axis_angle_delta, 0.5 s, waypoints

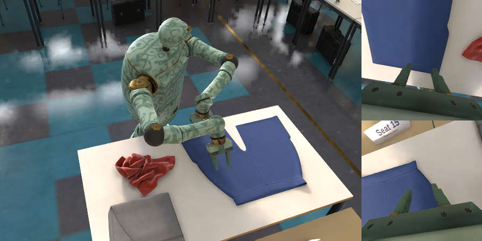R 551 -311 948, 36 -24 -90, -71 -70 -10, 51. L 357 -121 910, -1 0 -100, -72 -70 0, 51. Base. Camera 738 -1258 2150, -28 65 -70, 90 43 4

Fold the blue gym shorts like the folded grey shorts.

right position: 8.9 -3.7 -7.0; rotation: 0.50 0.86 0.05 7.0
left position: -6.0 -3.0 -5.5; rotation: 0.71 -0.70 0.01 3.1
base: 0.0 0.0 0.0
